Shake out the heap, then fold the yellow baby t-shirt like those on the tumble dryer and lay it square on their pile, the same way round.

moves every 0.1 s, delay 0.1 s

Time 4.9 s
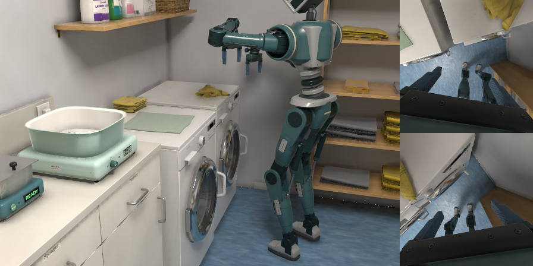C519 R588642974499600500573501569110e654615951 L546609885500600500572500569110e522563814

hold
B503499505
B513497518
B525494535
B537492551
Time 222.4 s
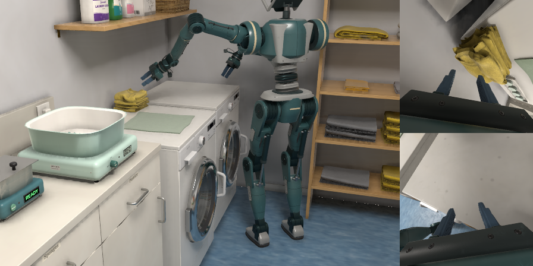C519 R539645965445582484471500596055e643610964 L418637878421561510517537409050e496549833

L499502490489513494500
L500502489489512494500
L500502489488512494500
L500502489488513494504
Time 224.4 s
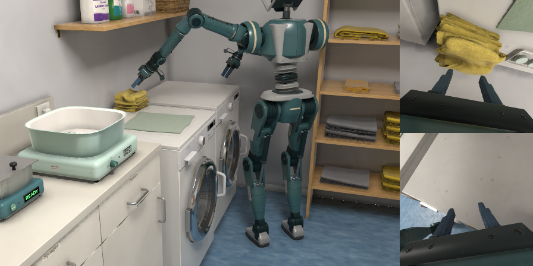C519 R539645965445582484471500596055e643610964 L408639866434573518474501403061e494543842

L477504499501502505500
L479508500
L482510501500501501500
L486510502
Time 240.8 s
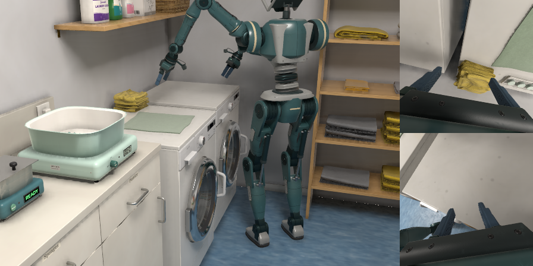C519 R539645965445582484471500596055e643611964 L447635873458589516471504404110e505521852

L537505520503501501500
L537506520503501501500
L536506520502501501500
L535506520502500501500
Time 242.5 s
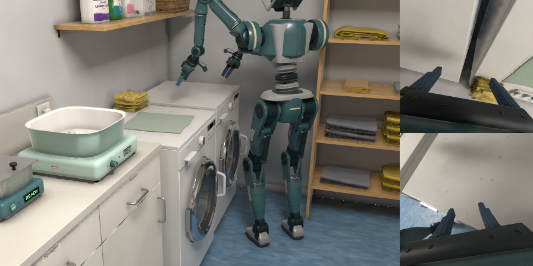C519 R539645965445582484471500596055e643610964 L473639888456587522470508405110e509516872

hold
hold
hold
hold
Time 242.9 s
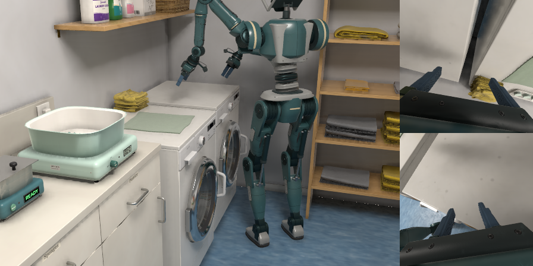C519 R539645965445582484471500596055e643610964 L473639888455587522470508405110e508516872

hold
hold
hold
hold
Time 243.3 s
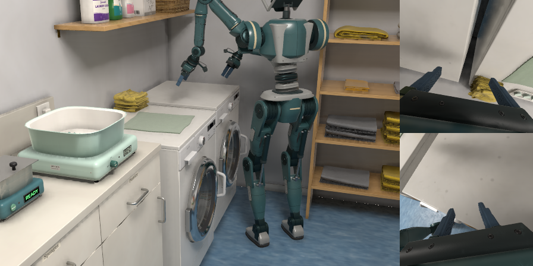C519 R539645965445582484471500596055e643610964 L473639888455587522469508405110e508516872

done
